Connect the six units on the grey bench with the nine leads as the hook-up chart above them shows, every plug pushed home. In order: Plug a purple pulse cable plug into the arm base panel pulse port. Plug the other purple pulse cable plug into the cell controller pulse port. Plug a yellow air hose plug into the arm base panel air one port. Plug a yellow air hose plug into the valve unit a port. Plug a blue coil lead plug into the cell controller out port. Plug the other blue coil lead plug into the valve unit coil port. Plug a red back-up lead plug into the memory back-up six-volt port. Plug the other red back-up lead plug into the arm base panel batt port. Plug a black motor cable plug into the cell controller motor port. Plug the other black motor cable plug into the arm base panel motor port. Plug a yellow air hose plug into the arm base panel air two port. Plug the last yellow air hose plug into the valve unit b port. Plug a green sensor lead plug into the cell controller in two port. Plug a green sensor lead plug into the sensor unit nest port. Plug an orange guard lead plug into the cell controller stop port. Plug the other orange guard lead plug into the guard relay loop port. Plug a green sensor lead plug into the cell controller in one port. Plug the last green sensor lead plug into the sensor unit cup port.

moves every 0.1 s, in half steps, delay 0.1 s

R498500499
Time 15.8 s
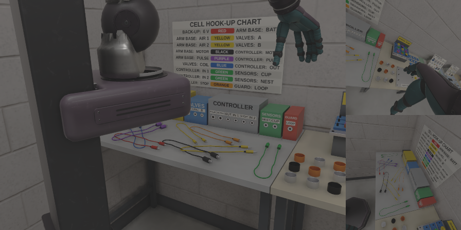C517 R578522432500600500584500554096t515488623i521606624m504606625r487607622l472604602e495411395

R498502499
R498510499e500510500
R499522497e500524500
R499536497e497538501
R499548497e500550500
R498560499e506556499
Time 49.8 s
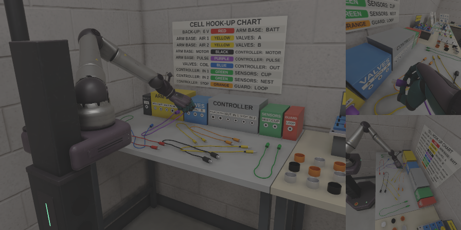C517 R522603594519588543591500459005t518532606i518561608m507545563r490542556l478542551e419509552

R614532448500526500500
R600556458497526501500
R579568474499520502500
R558562497499514502500
R539544507500508500500
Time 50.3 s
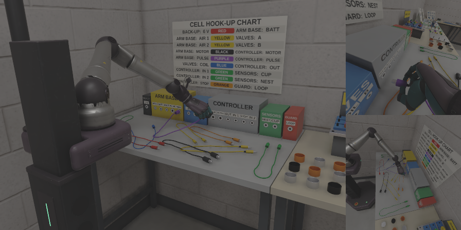C517 R541613587525589538584500445005t518532606i518561608m507545563r490543556l478542551e433520559

R521524508
hold
hold
hold
hold
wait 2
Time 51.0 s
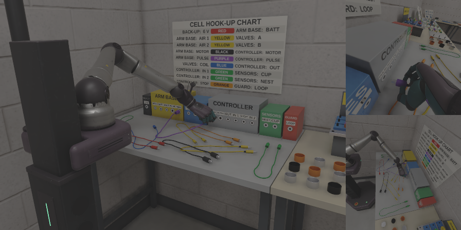C517 R544616589526589538583500444005t518532606i518561608m507545563r490543556l478542551e435524560

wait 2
R506498509503504499500
R512498518503510499500
R517498524504512498500
R517498524503512499500
R513498519501508498500
R511498512
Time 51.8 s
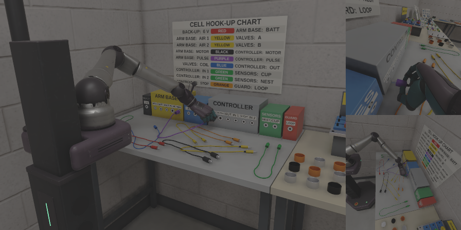C517 R546616593529588538579500439005t518532606i518561608m507545563r490543556l478542551e436529561

R507498507501502498500
R507498505
R505498506
R505498506
R504498505
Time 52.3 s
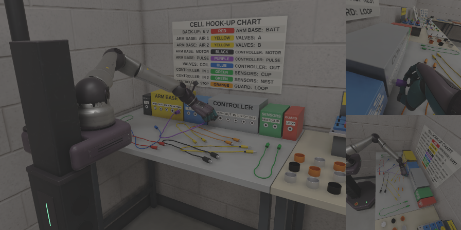C517 R548616595530588537578500438005t518533606i518561608m507545563r490543556l478542551e436531562

R504498505
hold
hold
hold
R503496507500502500500t503521488i505480487
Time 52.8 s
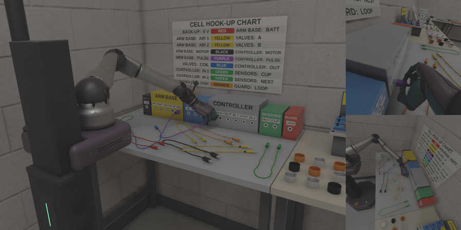C517 R548616595530588537578500437005t517533606i518561608m507545563r490543556l478542551e437531562

R505496513500504500500t503522487i505478485e510504500
R506496516e512506501
R507496517502504501500e512508501
R506496516e509508501
R507494517503502499500
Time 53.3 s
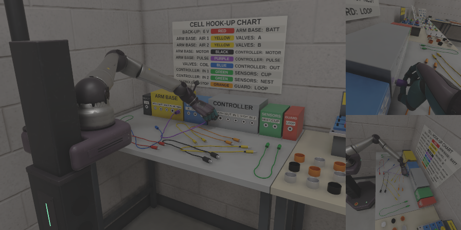C517 R549616597531588536576500435005t516533606i518561608m507545563r490543556l478542551e438533562

R506494519
R505494521501500498500
R505496521
R503500517
R505498513
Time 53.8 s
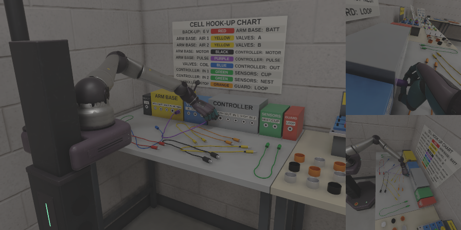C517 R550616598532588536575500434004t515534605i518561609m507545563r490543556l478542551e439534562

R508498513
R508496513
R506494512
R504494505504494498500
R501496498505490496500
R499498497
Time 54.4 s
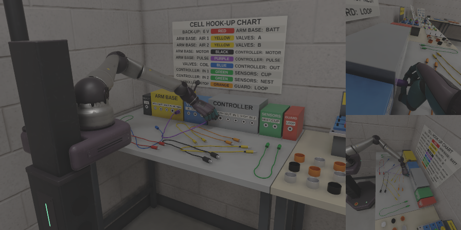C517 R550616598532588537576500435004t515534606i518561609m507545563r490543556l478542551e438533562

hold
hold
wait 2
R501496498t502511494i503488493
Rt499500500i500499500
R499496497t500498500i500502500
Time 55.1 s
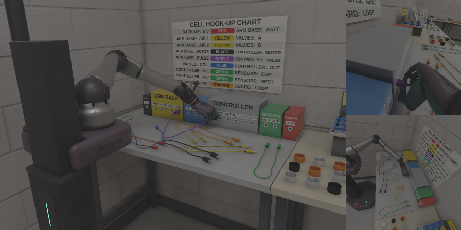C517 R550616598531587539578500437005t516533606i519561609m507545563r490543556l478542551e438533562

R499492497t499495501i499504500
R496476492500502500500t500492499i499507499m500499503r500499502l500499501
R494456484500510500500t501498500i499502499m500499505r500498503
R487444469500528500500t501502500i499499500m500499507r500498506l501498505
R484444453500550500500t501504500i500497500m500500506r500499504l501499504
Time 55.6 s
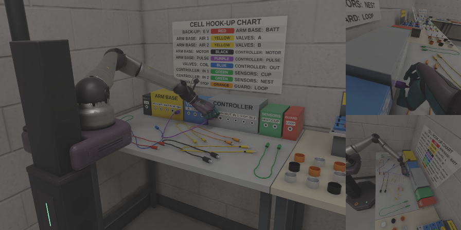C517 R549611596533587537575500434012t516528606i517566608m507544568r490541559l478540553e436530562

R482454439499568502500t501502500m500500505
R482462431499580502500m500500504r500500502l500500502
R485474424499586502500m500500502r500500502
R487482420499588502500m500500502r500500502l500500502
R491490418499588502500r500500502l500500502
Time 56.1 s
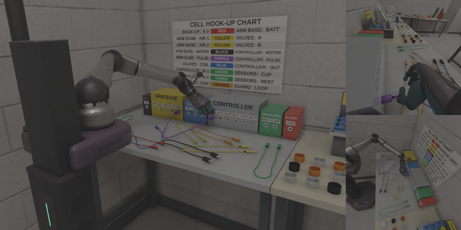C517 R546604582547587517533500406009t517530606i517564608m507544574r490540563l478540557e435534562

R493494415499588502500r500500502
R493498415499588502500r500500502l500500502
R496498414499588502500
R496498414499588502500
R497498413502588501500l501499500
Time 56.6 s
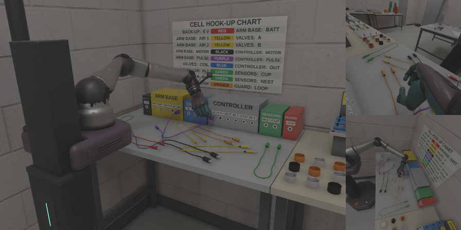C517 R545603565548587488475500403009t517530606i517564608m507544574r490540566l478540559e448538562

R499496414501586503500
R498496418501582503500
R497494430501570503500
R497494444499554502500
R498494464500534500500
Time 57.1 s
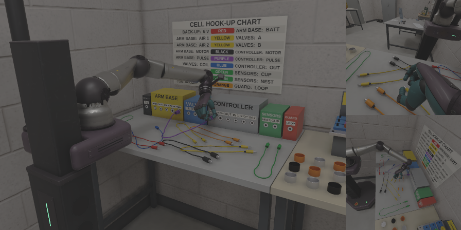C517 R544602550535587466430500429009t517530606i517564608m507544574r490540566l479539559e465539557

R500496483500518500500
hold
hold
R499500497
hold
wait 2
